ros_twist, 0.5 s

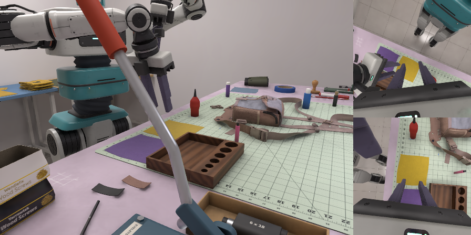R 508 -40 98, -6 33 -94, 99 16 0, 45. L 417 13 225, -11 -11 -99, -70 71 0, 45. Base. Camera 1060 -543 291, -66 69 -30, 72 70 0

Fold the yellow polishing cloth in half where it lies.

right_twist: {linear: {x: -0.002, y: 0.022, z: -0.049}, angular: {x: 0.00, y: 0.00, z: 0.00}}
right_gripper: {position: 0.045}
left_twist: {linear: {x: 0.100, y: 0.140, z: -0.123}, angular: {x: -0.27, y: 0.11, z: 1.39}}
left_gripper: {position: 0.045}
cmd_vel: {linear: {x: 0.000, y: 0.000}, angular: {z: 0.000}}
